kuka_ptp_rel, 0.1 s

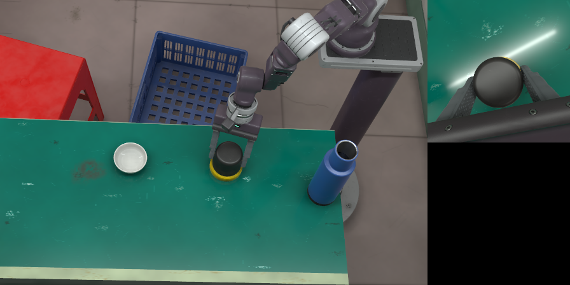R joints -51 56 -15 133 -44 -33 12, 398 262 62, 9 33 -94, 97 -26 0, 72. Camera 585 1023 1658, -8 -45 -89, -100 1 9

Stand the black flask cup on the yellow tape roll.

PTP_REL {A1 0.07, A2 -0.06, A3 0.07, A4 0.06, A5 0.04, A6 0.00, A7 -0.08}
GRIP(109.5)
